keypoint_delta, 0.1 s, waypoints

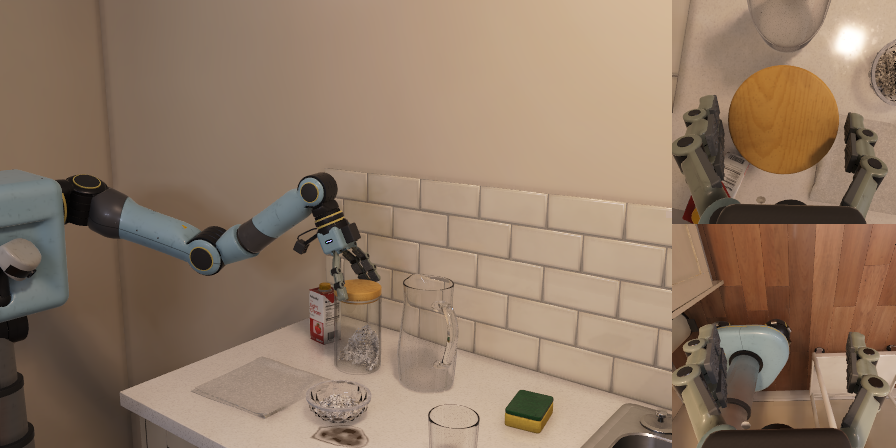R -557 727 973, 0 100 0, -65 0 -76, 104. L 44 459 1406, 37 91 -19, -48 1 -88, 104. Camera 1537, 0 22 98, 100 1 0

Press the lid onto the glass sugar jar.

R500499500 L501500500496499496501500504
